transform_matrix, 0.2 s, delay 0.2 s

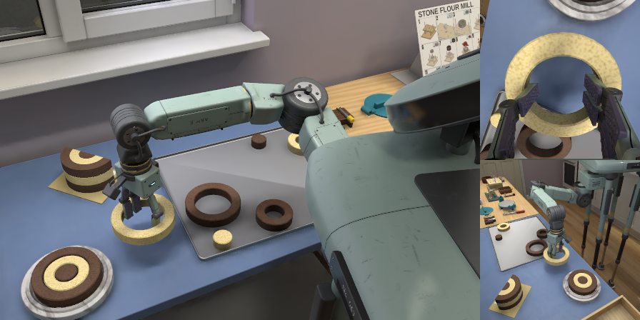R 505 436 96, 0 -1 -100, 73 68 -1, 66. Base. Camera -283 361 872, 77 -14 -62, -16 -99 2
matrix: -0.679 0.734 0.000 0.505 0.734 0.679 -0.007 0.436 -0.005 -0.005 -1.000 0.096; gripper: 0.066
base: 0.000 0.000 0.000

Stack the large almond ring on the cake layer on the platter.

matrix: -0.679 0.734 0.001 0.454 0.734 0.679 0.000 0.525 -0.001 0.001 -1.000 0.102; gripper: 0.067
